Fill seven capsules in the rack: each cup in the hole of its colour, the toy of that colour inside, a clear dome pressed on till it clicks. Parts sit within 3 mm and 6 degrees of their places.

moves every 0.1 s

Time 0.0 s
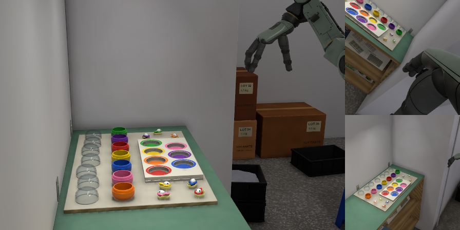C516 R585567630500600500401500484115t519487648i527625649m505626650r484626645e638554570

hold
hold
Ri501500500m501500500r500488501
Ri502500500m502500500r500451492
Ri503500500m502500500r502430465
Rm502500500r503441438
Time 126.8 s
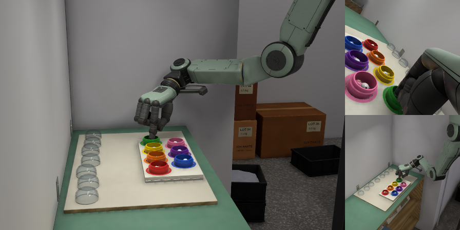C516 R485607559478591466450459423000t527553596i524557649m508553590r487548580e578548558

Ri499502501
R499501501
hold
R498502501
Ri500499500
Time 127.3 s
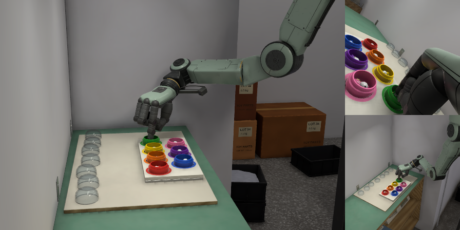C516 R484607560478591466450459423000t527553596i523559649m508553590r487548580e578548559

R499500500
R500498500
R500493500
R500489500
R497490502
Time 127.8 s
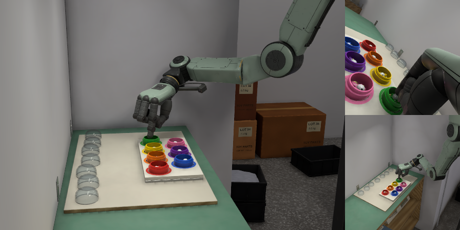C516 R484604560478591466450460423000t527553596i523558649m508553590r487548580e578548559

R495493503
R496496503
hold
hold
hold
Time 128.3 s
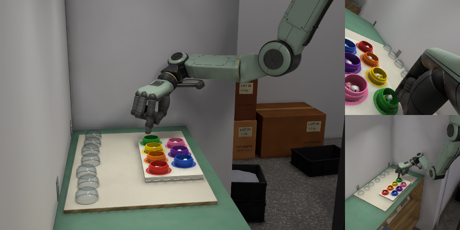C516 R483602561478591466450459423000t527553596i523558649m508553590r487548580e577548559

R502507497
R502514496
R501513497
R500507499
R500503500
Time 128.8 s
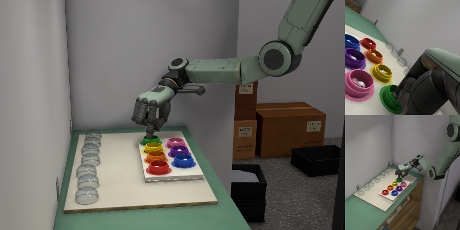C516 R483606560478591466450459423000t527553596i523558649m508553590r487548580e577548559

hold
R501502500
hold
R501502500
hold
R501501500
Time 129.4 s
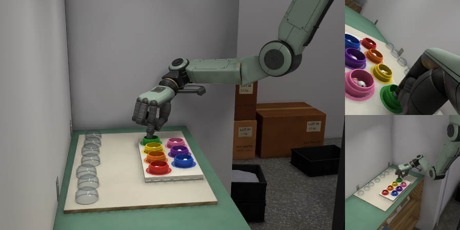C516 R483607560477591466450459423000t527553596i523558649m508553590r487548580e577548559

R501499500
R501494500
R500489500i500499500
R497489502
R495493503
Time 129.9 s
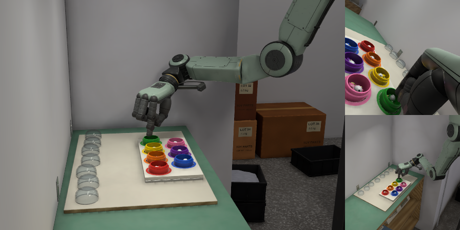C516 R483603560478591466450460423000t527553596i523557649m508553590r487548580e577548559

R496497503
Ri500501500
R500500500
hold
R501500498i500498500
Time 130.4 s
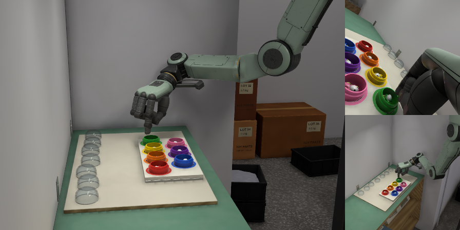C516 R482602561478591466450459423000t527553596i523558649m508553590r487548580e576548560

R502500491
R505501482
R508503472i500501501
R509505466i500500501
R508507471i500501500
